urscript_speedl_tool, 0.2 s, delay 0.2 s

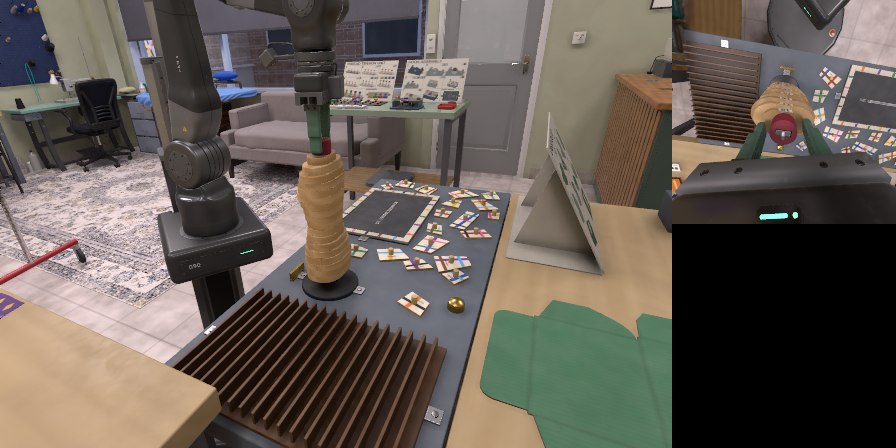R -36 161 687, -1 100 0, 23 0 97, 52. Base. Camera 464, -2 43 90, 100 5 0

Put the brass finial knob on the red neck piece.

speedl(in_tool([-0.076, -0.010, -0.087, -0.03, -0.02, -0.26]), a=5)
rq_move(149)
set_base([0.000, 0.000, 0.00])
